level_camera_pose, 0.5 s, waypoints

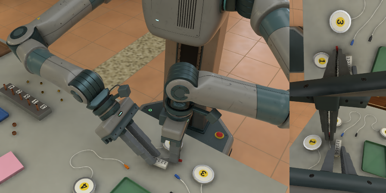R 17 676 528, 65 69 -33, -45 0 -89, 17. L 78 683 533, 0 100 -1, -35 -1 -93, 5. Camera 704, 0 66 75, 100 1 0
R504669382565569467455500411017 L520671383500600499465499407005

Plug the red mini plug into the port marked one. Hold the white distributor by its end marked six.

R506663380560576474469493405000 L519667385491599490428486432000
